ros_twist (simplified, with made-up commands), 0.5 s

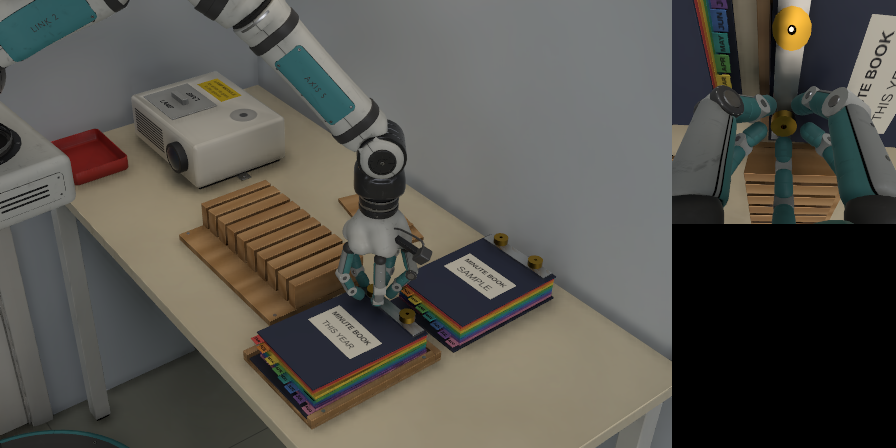R 507 -387 824, -1 0 -100, -58 82 0, 34, tips 0 -25 146, 24 -8 147, 14 21 147, -15 20 146, -24 -8 147. Base. Camera -312 -1234 1756, 54 62 -57, 76 -65 1

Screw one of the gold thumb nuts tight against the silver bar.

twist: {linear: {x: 0.000, y: 0.000, z: 0.000}, angular: {x: 0.00, y: 0.00, z: 0.00}}
gripper: {position: 0.021}
thumb: {thumb_x: 0.000, thumb_y: 0.015, thumb_z: 0.000}
index: {index_x: -0.016, index_y: 0.004, index_z: 0.001}
middle: {middle_x: -0.009, middle_y: -0.013, middle_z: 0.001}
ring: {ring_x: 0.011, ring_y: -0.010, ring_z: 0.002}
little: {little_x: 0.016, little_y: 0.006, little_z: 0.000}
cmd_vel: {linear: {x: 0.000, y: 0.000}, angular: {z: 0.000}}
